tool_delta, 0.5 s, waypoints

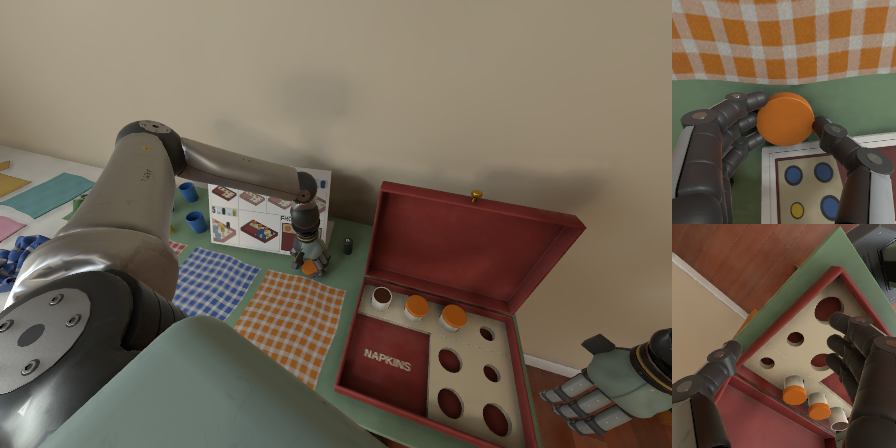R 426 512 85, 1 100 2, -86 1 -51, 85, tips 0 -52 145, 23 50 147, 0 50 147, -23 50 147. L -83 659 449, -1 100 0, -92 -1 40, 52, tips 0 37 145, 23 -24 146, 0 -33 147, -23 -25 147. Base. Head 32 46. Camera 681, 0 72 70, 100 0 0

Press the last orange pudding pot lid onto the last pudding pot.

R500500500500500500501t500500500i500500500m500500500r500500500 L509489449500500500485t500484497i500508498m500510498r500510498 B500500500 E499500
